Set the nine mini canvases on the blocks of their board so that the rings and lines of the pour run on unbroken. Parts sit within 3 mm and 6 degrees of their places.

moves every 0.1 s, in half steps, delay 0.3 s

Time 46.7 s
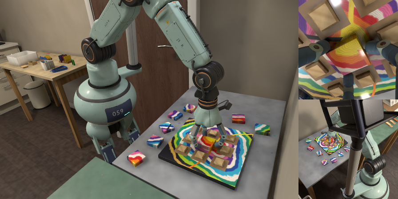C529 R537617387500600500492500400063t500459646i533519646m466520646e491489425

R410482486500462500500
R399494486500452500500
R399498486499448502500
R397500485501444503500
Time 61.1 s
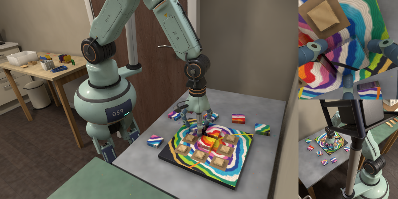C529 R534618409500600500507500600068t500458647i536520646m464521647e492483434

R500486500
R505470504500498500500
R513454515500496500500
R527454534500492500500
R545470557500484500500
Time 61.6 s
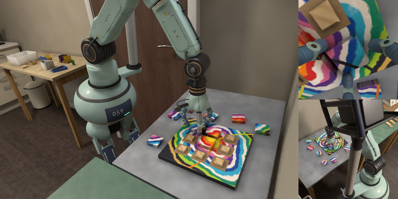C529 R534615410500600500507500600068t500458647i536520646m464521647e491481435

R559490570500478500500
R563504574500476500500
R555518568500476500500
R543534552500478500500
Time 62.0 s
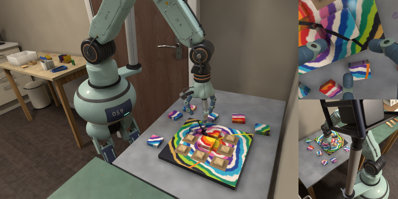C529 R543608420500600500496500600068t500458647i536520646m464521647e492478442

R526540531501482498500
R513534515501488498500
R503520503
R500510500500498500500
